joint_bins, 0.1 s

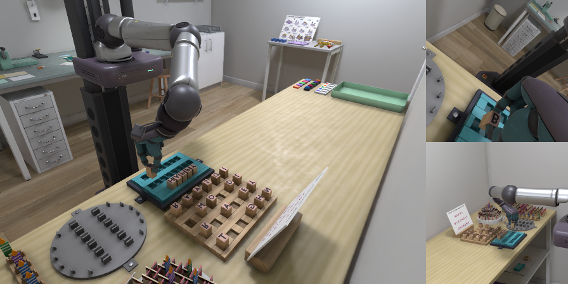R joints -8 89 -75 54 53 103 131, 539 -219 92, 0 0 -100, -100 -6 0, 7, tips 15 31 124, 16 61 125, 7 45 62, -10 42 56, -22 42 51. Torso joints 751. Camera 1024 -537 503, -55 66 -51, 76 65 2

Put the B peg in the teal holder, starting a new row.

128 129 127 128 129 129 128 0 128 128 128 128 128 128 128 128 128 128 128 128 128 128 128 128
